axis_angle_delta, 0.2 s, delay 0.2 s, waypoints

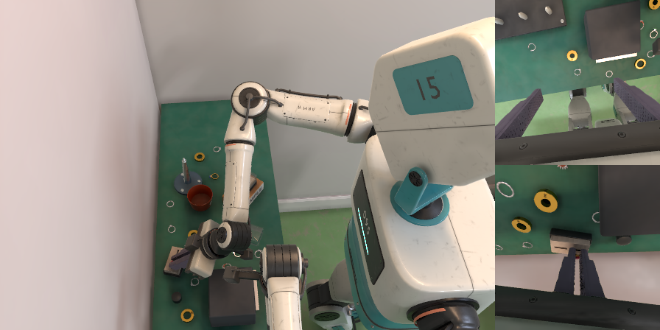R 551 -94 46, 59 -15 -79, 26 97 1, 8. L 320 99 182, 0 0 -100, 0 -100 0, 128. Base. Camera 391 417 1145, -3 -59 -80, -100 5 0

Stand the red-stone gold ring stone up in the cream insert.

right position: 0.0 0.0 -0.3; rotation: 0.26 0.96 0.00 12.7; gripper: 0.6
left position: 0.0 0.0 0.0; rotation: 0.66 0.67 0.33 0.1
base: 0.0 0.0 0.0
